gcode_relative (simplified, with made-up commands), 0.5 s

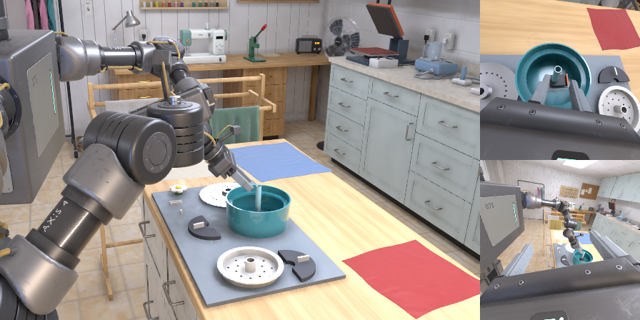R 378 -221 500, -4 100 -7, 93 6 36, 110. L 596 235 146, 69 -3 -72, -5 -100 0, 38. Base. Camera 372 -1037 713, 15 92 -36, 99 -15 2

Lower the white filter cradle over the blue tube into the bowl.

T2 G91 G1 X-43.1 Y-91.9 Z-17.8 A-0.2 B-0.9 C-11.1 S50.7
